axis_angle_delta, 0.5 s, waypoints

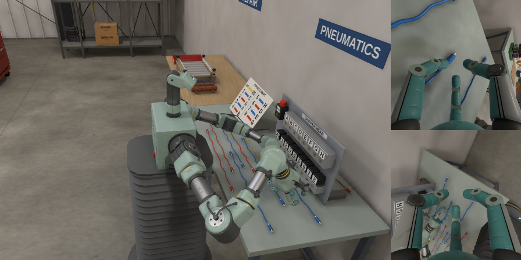R 436 -454 320, 57 -1 -82, -82 12 -56, 31, tips 0 -24 147, 20 12 146, -20 12 146. L 566 -157 62, -2 -77 -64, -2 -64 77, 31, tips 0 24 146, 20 -12 146, -20 -11 146. Base. Camera -142 -1183 1112, 19 83 -52, 98 -20 4

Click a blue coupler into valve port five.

right position: 1.5 2.5 1.0; rotation: -0.47 -0.43 0.77 7.7; gripper: 3.1; thumb: 0.0 0.0 0.0; index: 0.0 0.0 0.0; middle: 0.0 0.0 0.0
left position: 0.0 -0.1 -0.2; rotation: 0.86 -0.46 0.22 0.1; gripper: 3.1; thumb: 0.0 0.0 0.0; index: 0.0 0.0 0.0; middle: 0.0 0.0 0.0
base: 0.0 0.0 0.0
